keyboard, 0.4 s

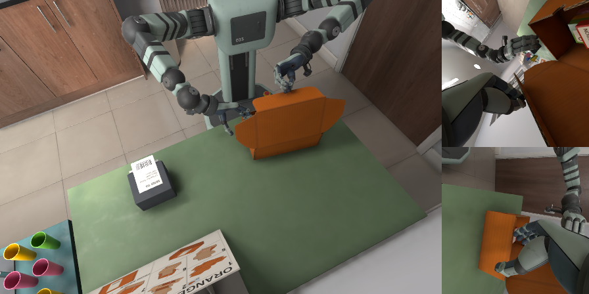R -3 732 517, 45 75 -49, 74 -1 67, 60, tips 13 3 104, 16 76 106, 3 76 105, -11 77 102. L 147 607 556, 0 5 -100, 100 1 0, 0, tips 12 -35 105, 18 -43 106, 3 -41 105, -11 -42 102. Base. Camera 821, -7 86 51, 100 9 0

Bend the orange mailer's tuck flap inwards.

R> a2 r35 s6 k2 q1 l2 x1 index 1 0 -1 L> d54 f10 w44 i9 e10 l2 z59 thumb 0 30 1 index 0 -33 -1 middle 0 -29 0 ring 0 -26 0
